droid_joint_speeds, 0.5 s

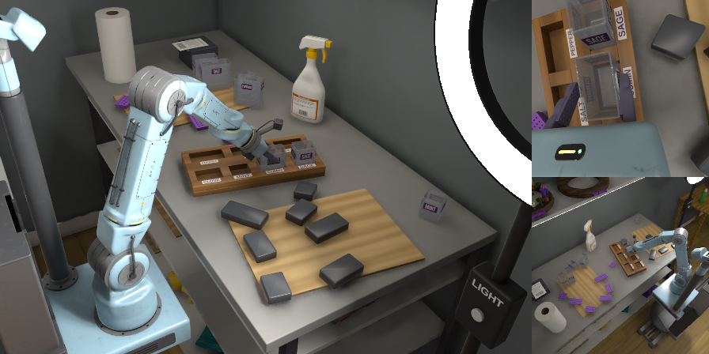R joints -9 17 18 119 -91 37 -82, 565 133 78, 70 -17 -69, -24 -97 0, 59. Torso joints 476. Base. Camera -130 -930 936, 43 68 -59, 86 -51 3

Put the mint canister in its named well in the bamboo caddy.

[0.15, -0.10, 0.03, -0.19, 0.45, 0.01, -0.57, 0.18, 0.000, 0.000, 0.000, 0.000]
